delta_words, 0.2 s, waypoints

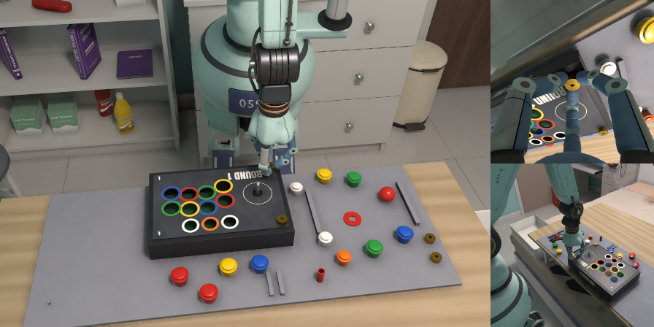R 58 727 739, 0 100 -1, 64 0 -77, 15, tips 0 -15 146, 14 7 146, -13 8 146. Base. Camera 1583, 0 70 71, 100 -1 0

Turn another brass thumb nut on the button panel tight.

R up 1 near 1 cw 28 close 14t500511494i483494491m513490491 B500500500
